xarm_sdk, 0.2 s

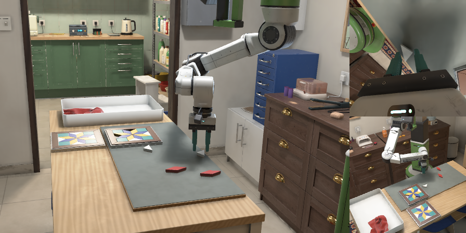R 423 306 45, 0 0 -100, 75 66 0, 35. Base. Camera -450 1380 565, 66 -70 -28, -72 -69 2
arm.set_servo_cartesian([423.0, 306.4, 44.5, 180.0, 0.0, 131.0])
arm.set_gripper_position(318)
base.move(0.0, 0.0, 0.0)

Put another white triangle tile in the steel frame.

arm.set_servo_cartesian([423.2, 306.4, 34.5, 180.2, -0.1, 131.0])
arm.set_gripper_position(209)
